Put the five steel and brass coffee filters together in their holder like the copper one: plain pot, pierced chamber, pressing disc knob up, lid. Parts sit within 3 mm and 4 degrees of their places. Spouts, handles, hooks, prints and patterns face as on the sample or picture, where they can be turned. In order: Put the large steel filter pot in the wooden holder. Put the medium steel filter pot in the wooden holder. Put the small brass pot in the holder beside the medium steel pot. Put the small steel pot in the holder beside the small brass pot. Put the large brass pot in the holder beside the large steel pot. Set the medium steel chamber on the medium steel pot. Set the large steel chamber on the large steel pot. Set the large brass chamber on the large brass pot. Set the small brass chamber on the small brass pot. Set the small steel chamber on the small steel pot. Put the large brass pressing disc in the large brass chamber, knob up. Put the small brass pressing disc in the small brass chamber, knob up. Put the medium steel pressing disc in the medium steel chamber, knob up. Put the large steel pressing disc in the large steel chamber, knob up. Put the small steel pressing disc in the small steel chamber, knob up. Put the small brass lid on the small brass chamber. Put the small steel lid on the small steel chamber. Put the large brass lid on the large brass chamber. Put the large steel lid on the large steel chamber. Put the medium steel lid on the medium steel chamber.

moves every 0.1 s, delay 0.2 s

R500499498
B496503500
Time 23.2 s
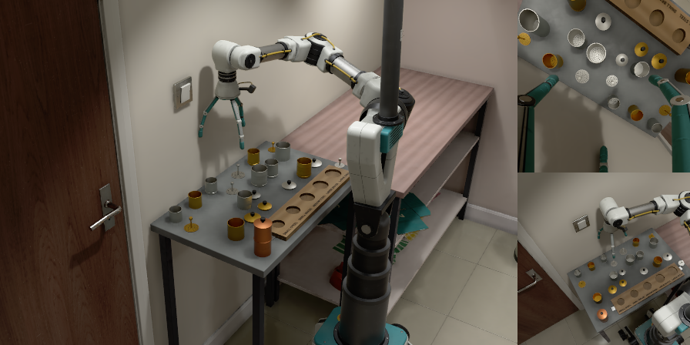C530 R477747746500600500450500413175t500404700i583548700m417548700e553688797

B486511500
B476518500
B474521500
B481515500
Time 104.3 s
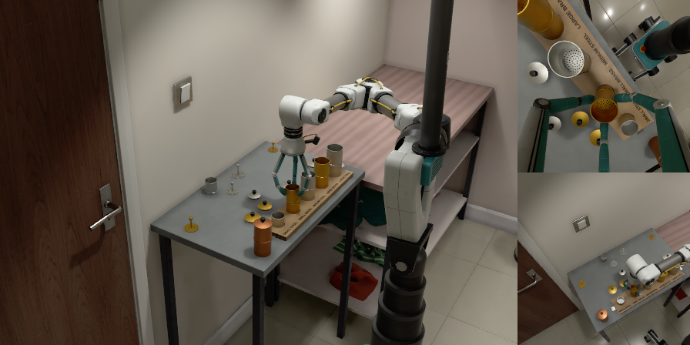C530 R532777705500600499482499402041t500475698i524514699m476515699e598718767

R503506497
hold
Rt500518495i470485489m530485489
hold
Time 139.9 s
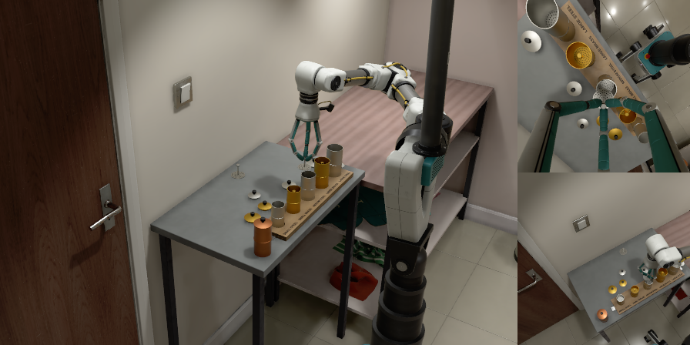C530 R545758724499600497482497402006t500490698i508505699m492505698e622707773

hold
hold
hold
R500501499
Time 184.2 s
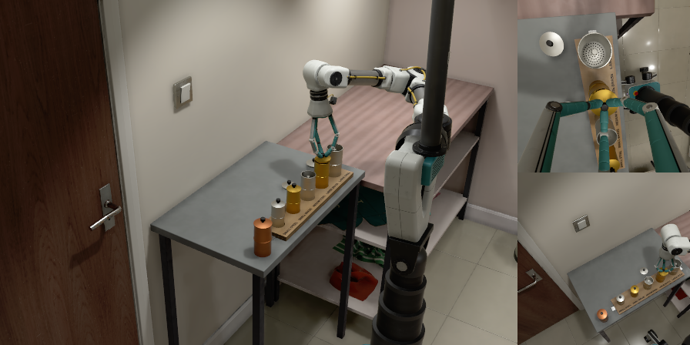C530 R559765745511599490533487407008t500492698i509506699m490507699e638710773

R500501498502500503500
R502502497503500505500t500521492
R503503497504500505500
R503504497503500504500
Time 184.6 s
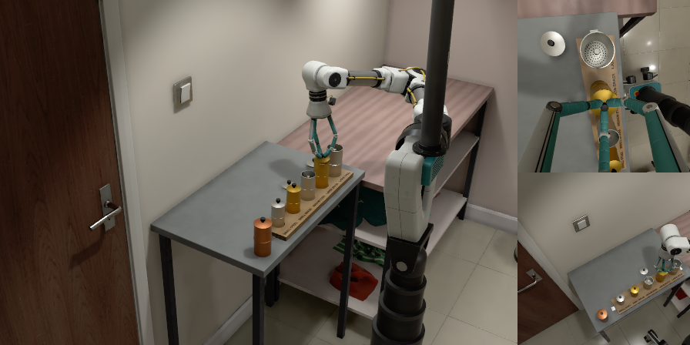C530 R558765745509599491533488406008t500492698i509506699m490507699e639710773

R502506497502500503500
R502508498501500502500
R502509498
R502510498501500501500
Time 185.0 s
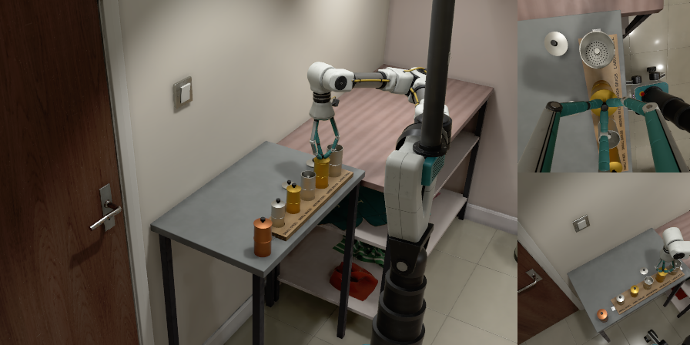C530 R559766745504600494534493406008t500492698i509506699m490507699e642711773

R502512498
R502512498t500524490i469481484m531481484
R501512498500500500500
R501512498
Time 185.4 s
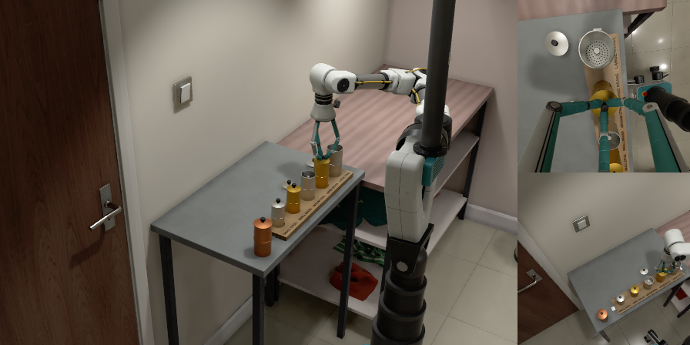C530 R559767745502600495534495406008t500492698i508506698m490507698e644711772

hold
hold
R501506498t500512495i484490493m516490493
R501500498t500500501i500500501m500500501
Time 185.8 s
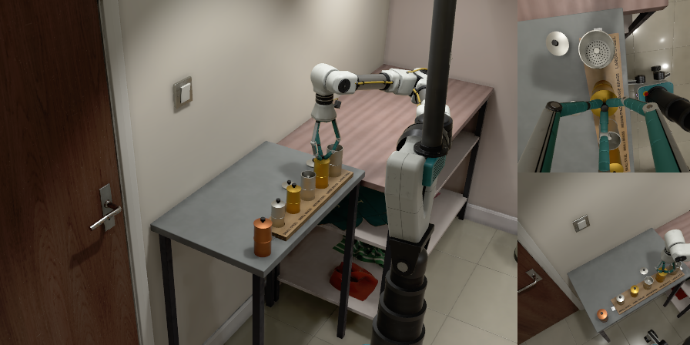C530 R559767745501600496534495406008t500492698i509506698m490507698e644711772

R501497498t500499500i501500500m499500500
R501494498t500499500i501501500m499501500
R502485499t500498499i501501499m499501499
R501475504t500498500i502501500m499501500
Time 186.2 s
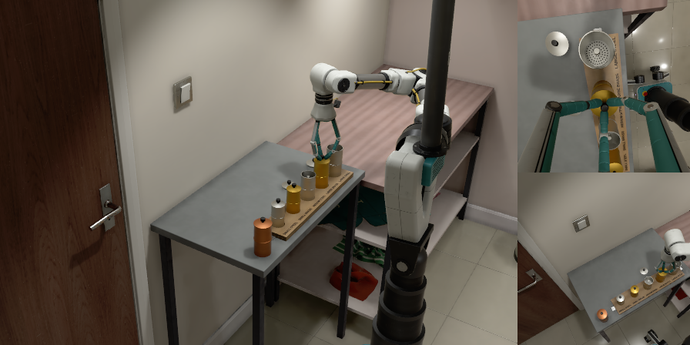C530 R559767745502600495534495406012t500490698i511507699m488508699e644711772

R499474520501500500500t500490500i508504500m493504500
R498480538502500500500t500484501i513507501m488506501e506493499
R497493554502500501500t500486501
R497503562502500501500
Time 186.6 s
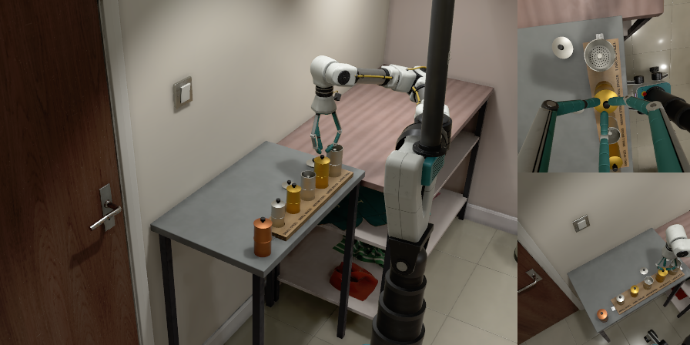C530 R558760750502600496534495406030t500480698i518511699m481512699e644709772

R497513564502500501500
R497519563503500501500i501500500
R497529558503500501500
R498537551503500501500
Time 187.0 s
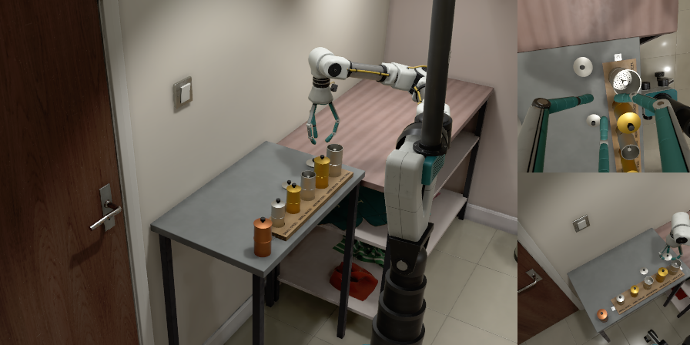C530 R557763772501600497534497406043t500472699i524514699m476514699e646710772

R499548537
R499554524502500501500
R500552511
R500543504
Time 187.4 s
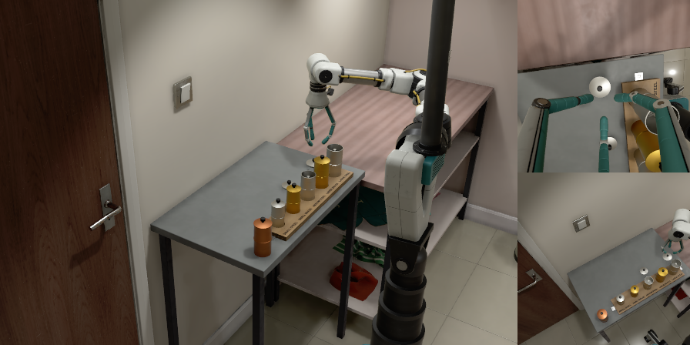C530 R556777786501600499534498406043t500472699i524514699m476514699e646714772

R500526500
hold
R500503498
hold
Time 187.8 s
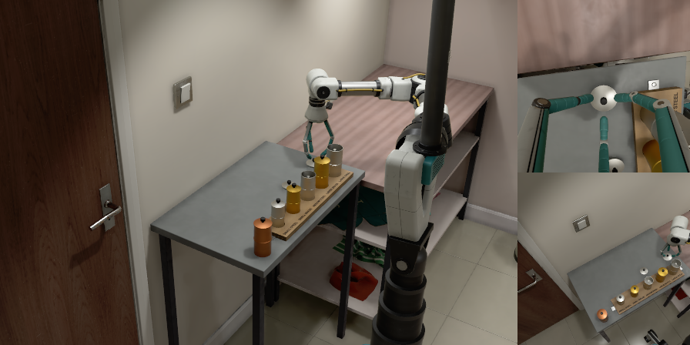C530 R556789788500600499534499406043t500472699i524514699m476514699e647717772

hold
R501508499t500505500i495497500m505497500e502500500
R501516499t500510500i490494500m509494500e501501500
R501516499t500511500i490494500m510494500
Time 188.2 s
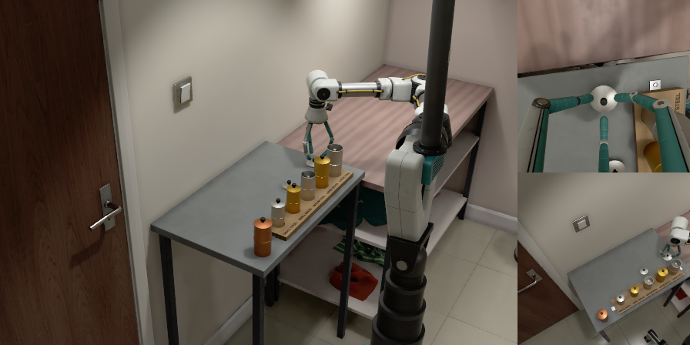C530 R556789788500600500534500406041t500473699i523514699m476514699e647716772

R500509498t500511500i490494500m510494500
Rt500501500i497498499m503498499
Rt500509497i487492495m513493495
Rt500503500i497498500m503498500
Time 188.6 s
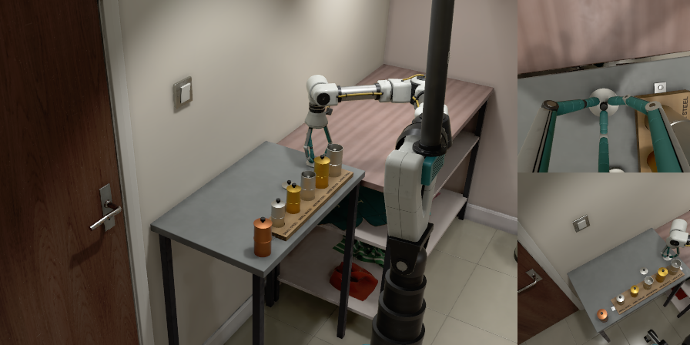C530 R556794788500600500534500406015t500486699i512507699m488507699e647717772

R500499499t500498501i503502501m497502501
Rt500506498i491495497m509495497
Rt500517493i478488489m522487489
Rt500526489i469482484m531482484
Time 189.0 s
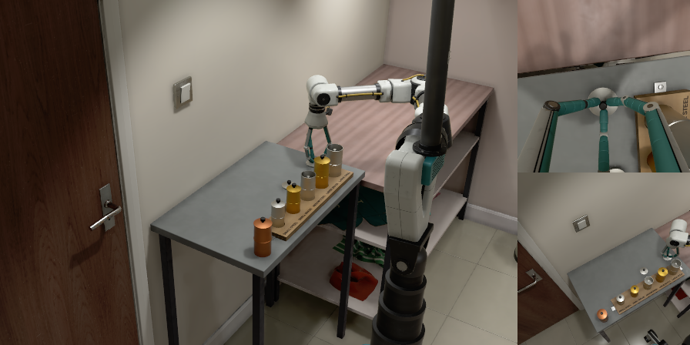C530 R556794788500600500534500406012t500486699i510506699m490506699e647717772

Rt500524490
hold
hold
hold
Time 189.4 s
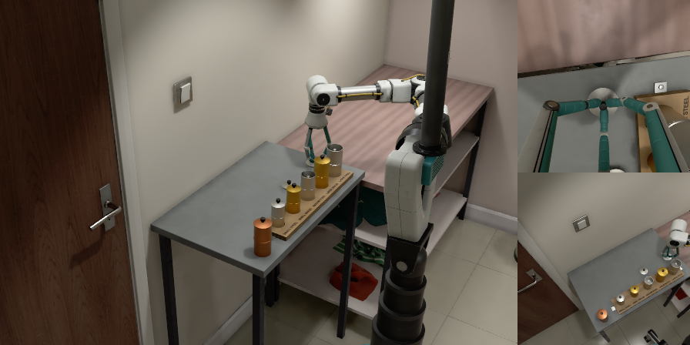C530 R556794788500600500534500406008t500489698i508505698m492506698e647717772

R500498499
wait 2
R500485498
R501470498
R501451498
R502439497
R504432493
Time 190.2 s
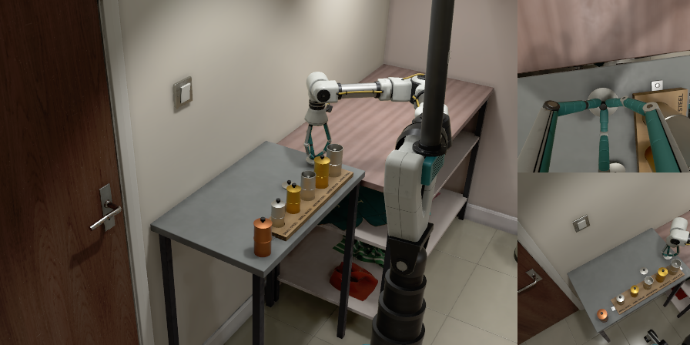C530 R556787788500600500534500406008t500489698i508505698m492506698e647715772

R508430488499500498500
R516437476497500497500
R524448464495500495500
R531466453494500494500
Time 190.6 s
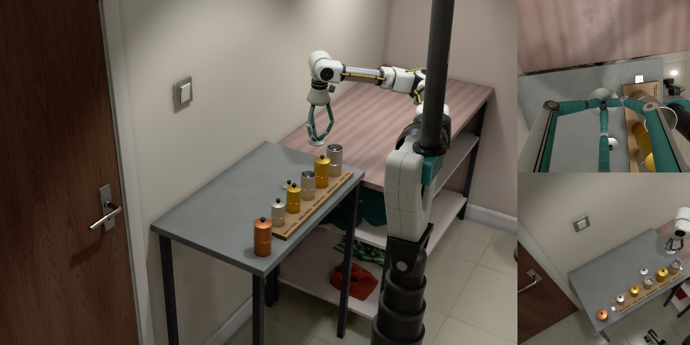C530 R558765785501600499534499406008t500489698i508505698m492506698e647711772

R534483449494500494500
R530501455495500494500
R522512466496500496500t500522492i471482485m528481485
R513513480497500497500
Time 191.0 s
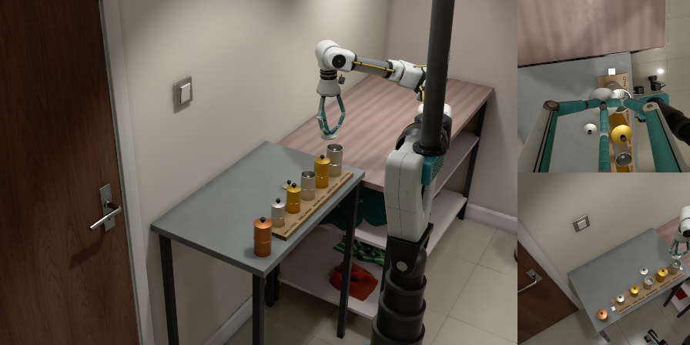C530 R569757769507600493533491406008t500489698i508505698m492506698e652708771

hold
hold
hold
hold
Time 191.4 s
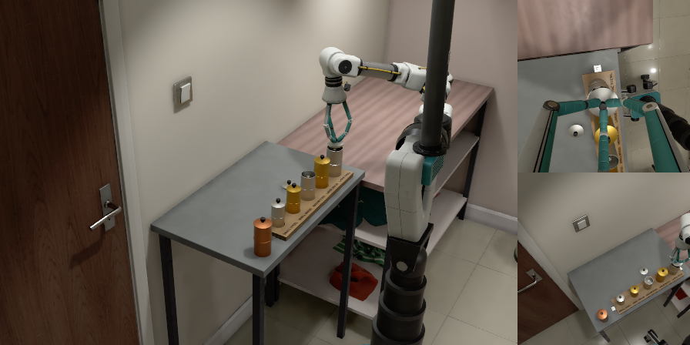C530 R572761764509599491533488406008t500488698i508505698m491505698e655709770

R500500499
R500502498
R500504498501500501500
R500505497502500501500
R500505498
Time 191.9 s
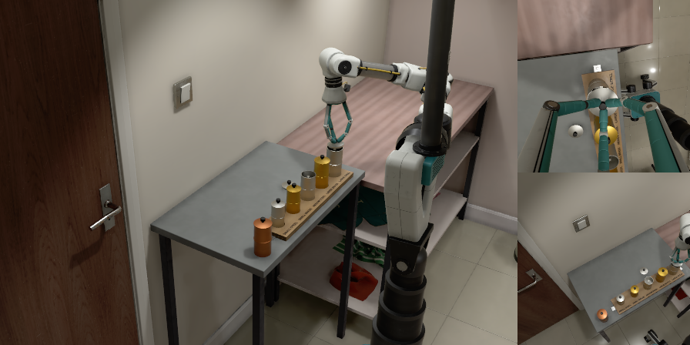C530 R572762764509599491533488406008t500488698i508505698m491505698e655709770

R498504499502500500500
R497502501
R498501500502500501500
R500501499502500503500
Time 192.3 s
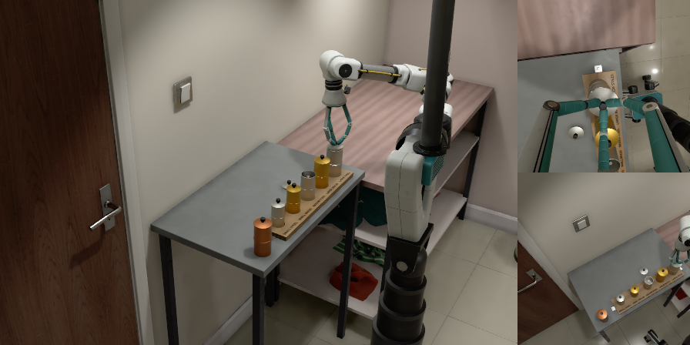C530 R572763765509599493533490406008t500488698i508505698m491505698e655710770

R502502497503500505500
R503502497503500505500
R503504497503500504500t500523491i472482485m529483485
R502505497
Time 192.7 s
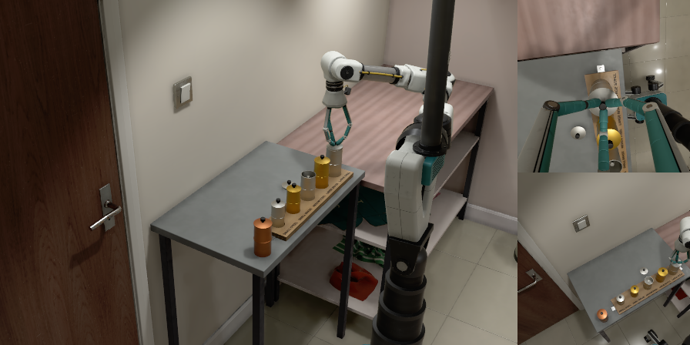C530 R572764765505600496533494406008t500488698i508505698m491505698e658709769

R501507498501500502500
R501508498
R501510498500500501500
R501512498500500501500
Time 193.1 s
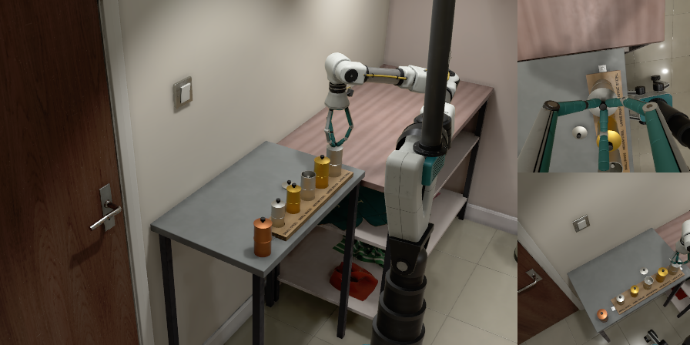C530 R572765765502600497533497406008t500489698i508505698m492505698e661709769

R501512498
Rt500523491i471483485
hold
hold
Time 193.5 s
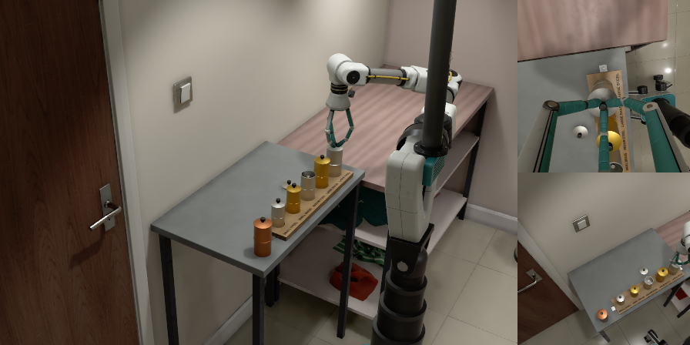C530 R572765764500600498533499406008t500489697i508505697m492506697e662709768

R501512498
R501514498
R501515498
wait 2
R501507499t500517494i478487490m522487490
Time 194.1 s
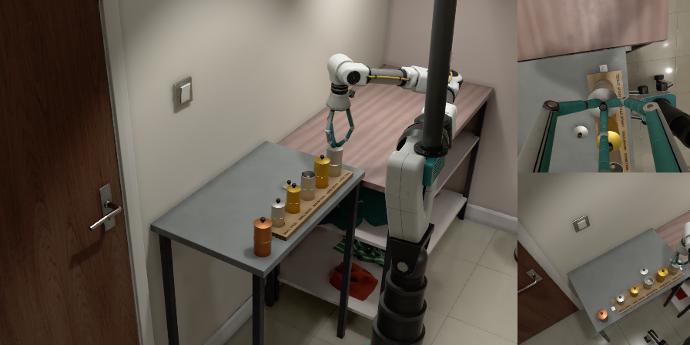C530 R572765764500600499533499406008t500489697i508505697m492506697e662709768

R501500499t500506498i492495497m508495497
R500497499t500499500i500500501m500500501
R500493498t500499500i501500500m499501500
R499484497t500498500i501501500m499501500
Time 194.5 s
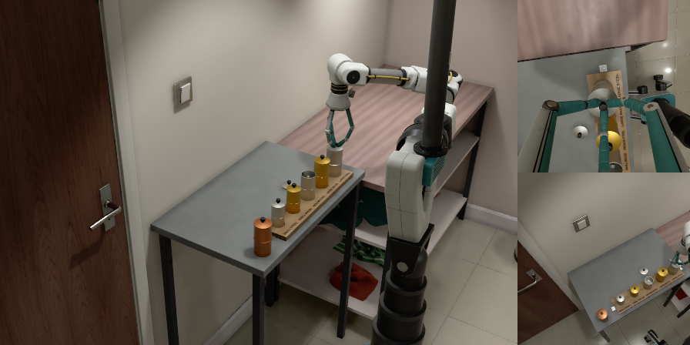C530 R572765765500600498534498406010t500488697i509506698m491506698e662709768

R494475495t500498500i502501499m499501499e491494503
R478474488501500500500t500494500i506503500m494503500e476494508
R460482480t500487501i513507501m488506501
R445495475501500500500m488506501
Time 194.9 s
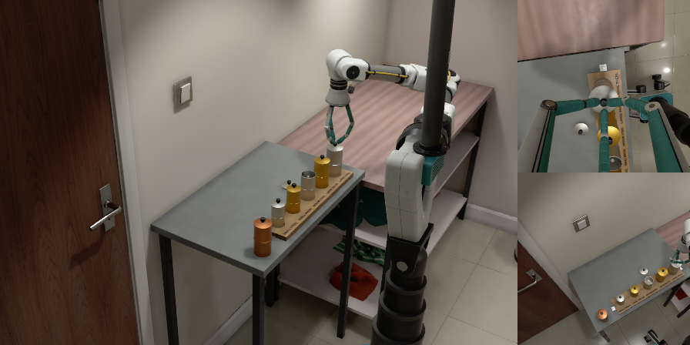C530 R570759764500600497533497406017t500484698i512507698m488508698e658708769

R438506473501500500500t500493501i508504501m492504501
R438515472
R440522472501500501500t500499501i502501501
R444530475
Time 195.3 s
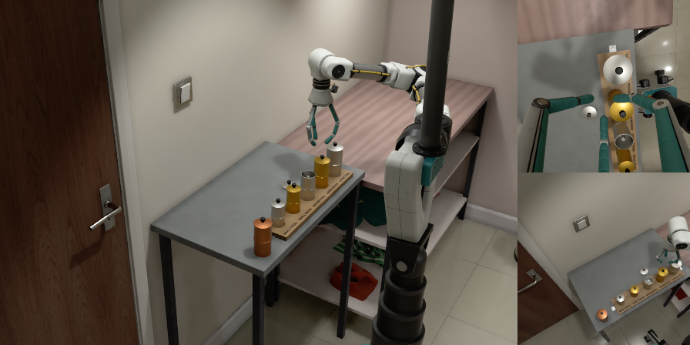C530 R551760756501600498534498406041t500473699i523513699m477514699e638709773

R450539477502499501500m499500500
R463549482e469519497
R476555488
R488553493
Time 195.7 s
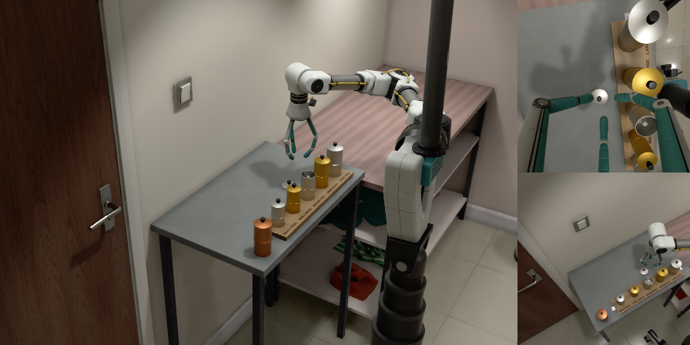C530 R534772748501600500534500406043t500472699i524514700m476514699e620714772

R496544496
R499528498
hold
hold
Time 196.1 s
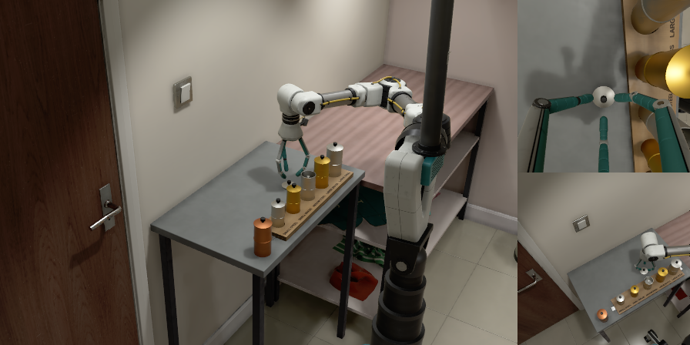C530 R531787747501600500534500406043t500472699i524514700m476514699e619720772

hold
hold
R500509499t500505500i495497500m504498500
R500518499t500511500i490494500m509495500
R500518498t500512500i489494500m510495500
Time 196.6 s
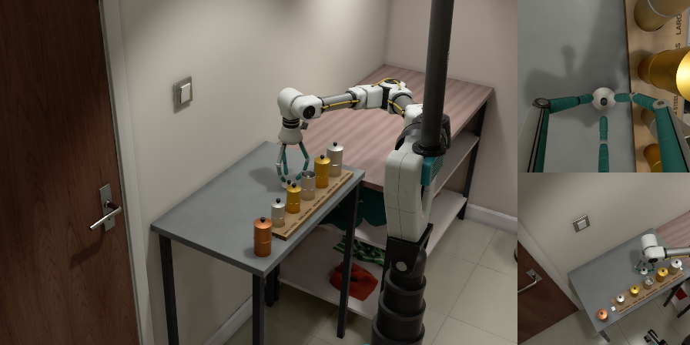C530 R531789747500600500534500406043t500472699i524514700m476514699e619721772

Rt500512500i489494500m510494500
Rt500505500i495497500m509495500
Rt500505500i495497500m504498500
R501499499t500501500i499499500m499500500
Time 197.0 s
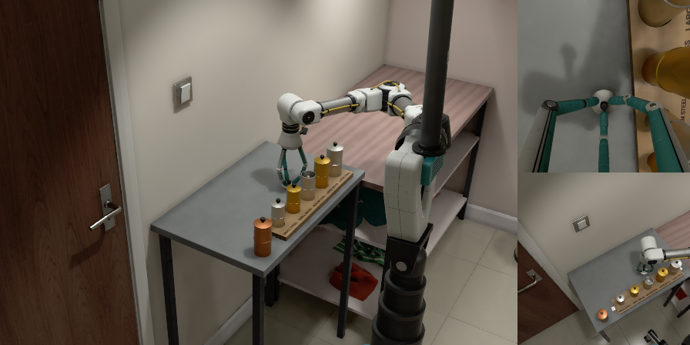C530 R531794747500600500534500406015t500487700i511507700m487508699e619723771

Rt500510497i487493495m510494496
Rt500517493i478488490m520488491
Rt500517493i478487489m522487490
hold
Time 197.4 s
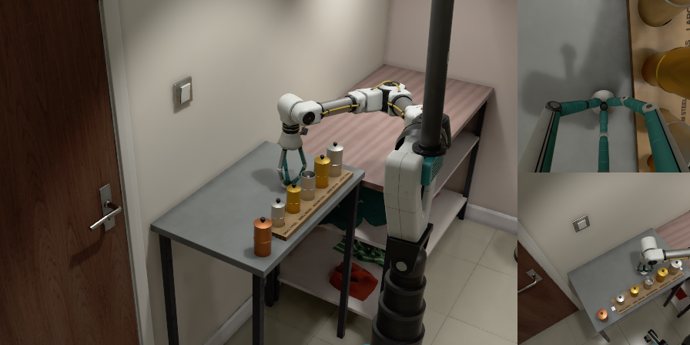C530 R531794747500600500534500406009t500490699i509506699m489506699e619723771

Ri479487490m522487490
R500492499t500516493i477486489m523487489
R500481499t500517493m524486488
R500465498i476486488m525486488
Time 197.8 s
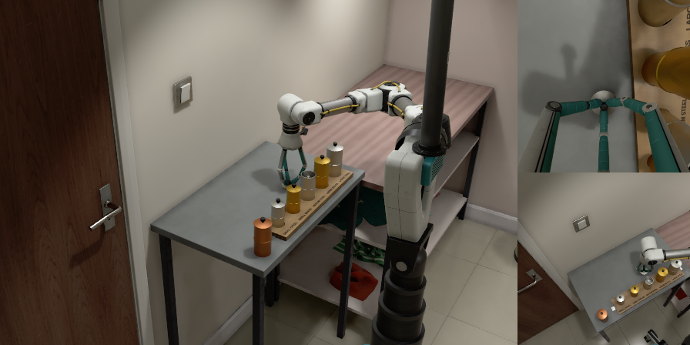C530 R531794747500600500534500406008t500491698i509506699m490506699e619723771

R501450497t500518493i475485488
R503440493499500499500i474485487m526485488e498475502
R508436487498500498500m526485487
R514439477497500497500t500519493m527484487
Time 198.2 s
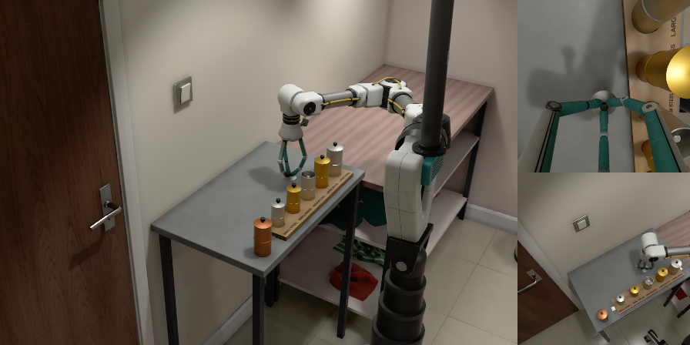C530 R531780747500600500534500406008t500491698i509505699m490506699e618718772

R522448465496500495500t500519492i473484486m527484486
R528462456494500494500t500520492i472484486m528484486
R532476450493500493500t500521491i470483484m530483484
R529493456494500493500t500523490i469482483m531482483
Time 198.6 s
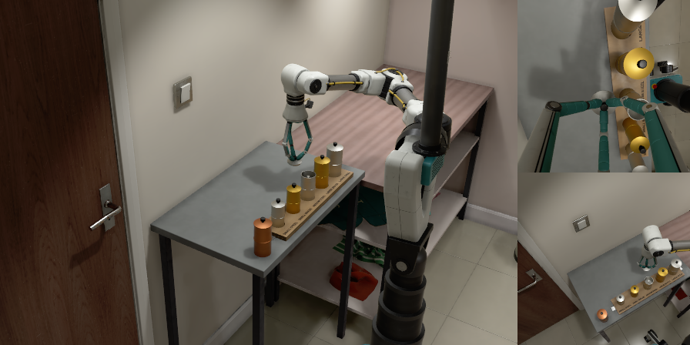C530 R537762737504600496534495406008t500491698i509505699m490506699e617710772

R521509467496500495500t500522491
R511516481497500497500
R505514490
R502506496499500499500
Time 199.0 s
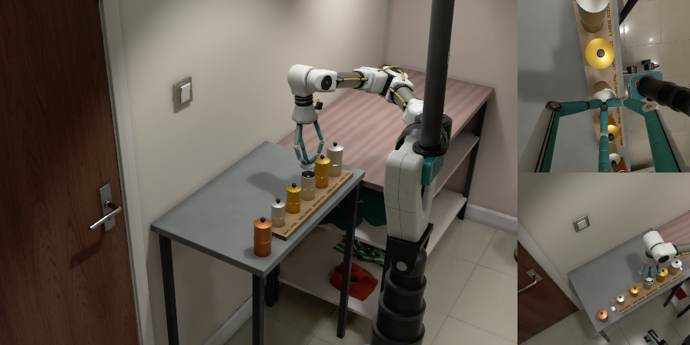C530 R545763725510599491534488407008t500491698i509505699m490506698e618710772

R501501498
hold
hold
hold
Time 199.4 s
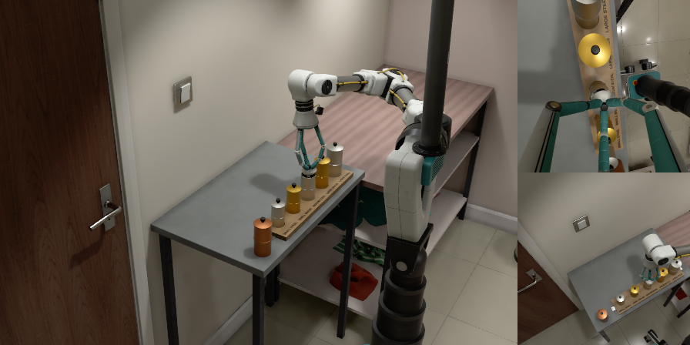C530 R546765724511599490533487407008t500491698i509505699m490506698e618711772

hold
R500501498i468483483
R500503498501500500500e501500500
R500506498502500499500e502499501
R500506499
R498504499
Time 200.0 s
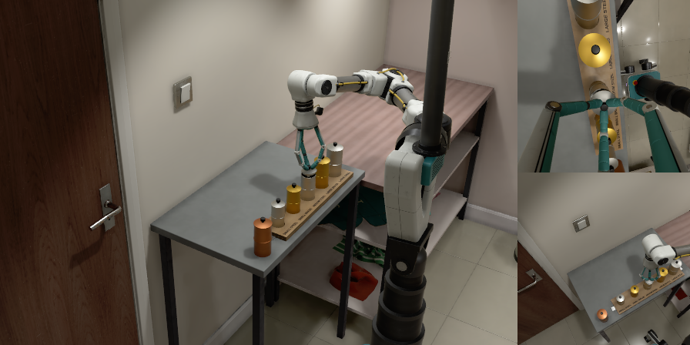C530 R546766724511599490533487407008t500491698i508506699m490506698e617711772

R497502500
R497502500501500501500
R499502499502500502500
R502502498503500504500
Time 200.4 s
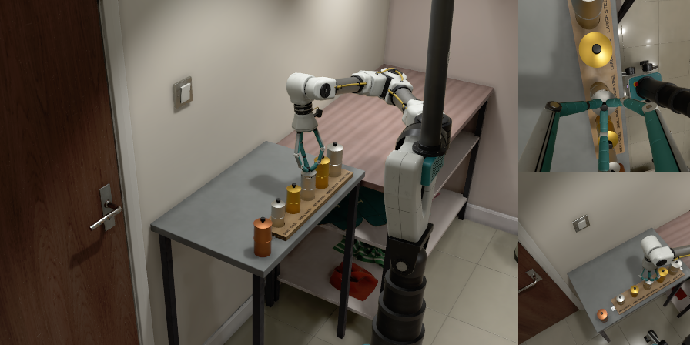C530 R545767725512599492533488406008t500491698i508506699m490506698e617711772

R504502497504500506500
R504503497
R503505497503500504500
R501507498
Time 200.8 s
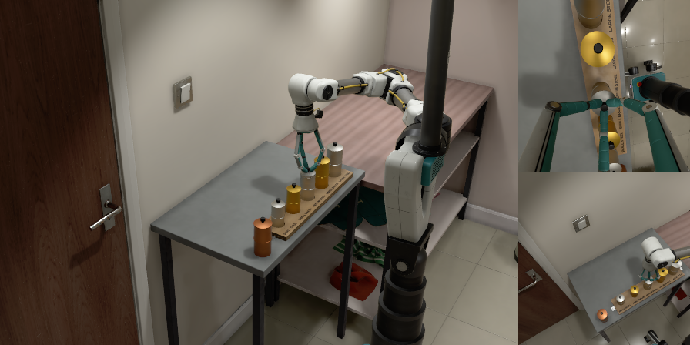C530 R545768725507600495534493406008t500491698i509506699m490506698e619711772

R501509498
R502509498501500501500
R502511498501500501500
R502512498t500523490i469481483m530482485
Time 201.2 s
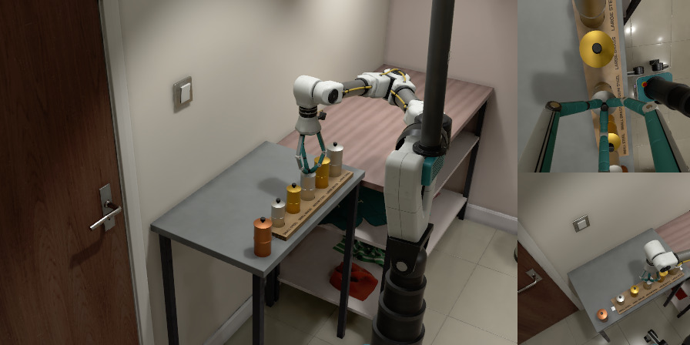C530 R545769724504600497534496406008t500491698i509506699m490506698e620712772

R501512498500500500500
R501512498
hold
hold
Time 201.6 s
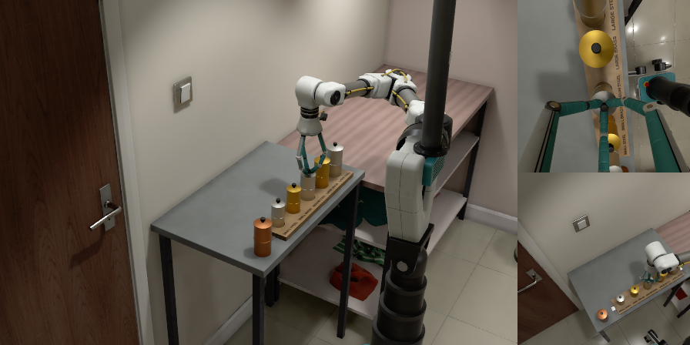C530 R545769724502600498534497406008t500491697i509505698m490506698e621712773

R501506498t500515494i479488491m520488491
R501500498t500504499i495497499m505497499
R501497498t500499500i501500500m500501500
R501493499t500499500i501501500m499501500
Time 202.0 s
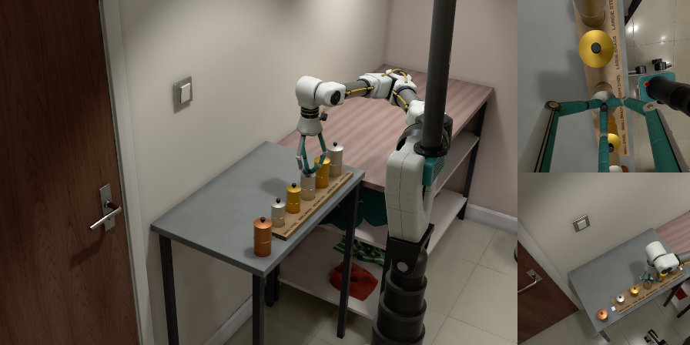C530 R546769724502600497534497406009t500490697i509506698m490506698e621712773

R500483499t500498500i501501500m499501500
R496472502t500498500i501501500m499501500
R483463509t500493500i507504500m494503500
R471461517t500486501i512507500m488506500
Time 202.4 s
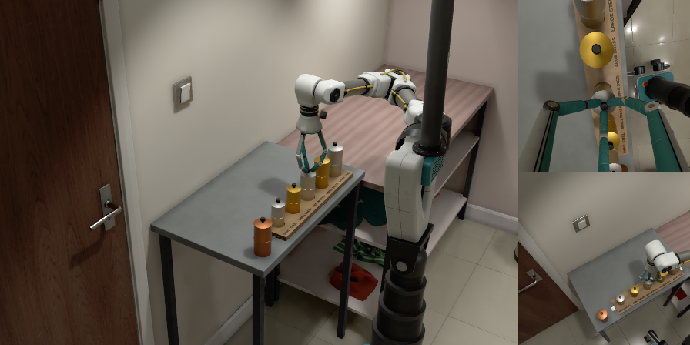C530 R545765725503600497534497406013t500488698i511507699m488508698e620710772

R466470520t500486502i512506501m489506501e481482497
R470482518t500491501i508504501e485483497
R481492511e493485498
R491496505t500499500e498492499
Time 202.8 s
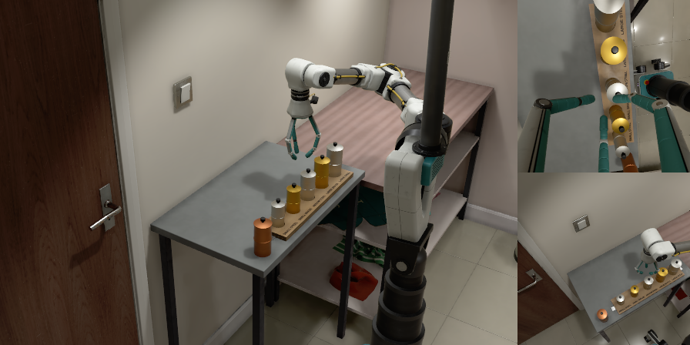C530 R536755731503600497534496406042t500473699i524514699m476514699e613705771

Rt500499500m499500500e501499500
hold
hold
hold
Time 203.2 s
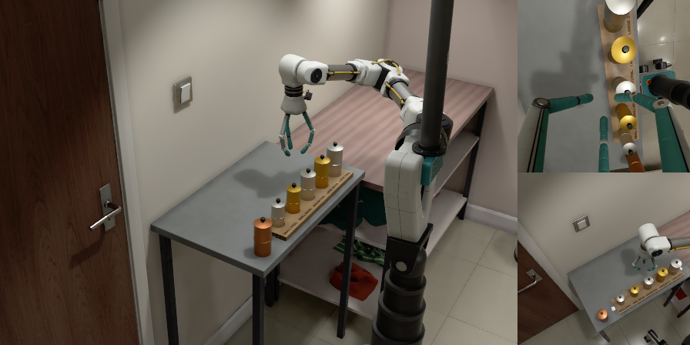C530 R533754732503600497534496406044t500471699i524514699m475514699e612703771

hold
hold
hold
hold
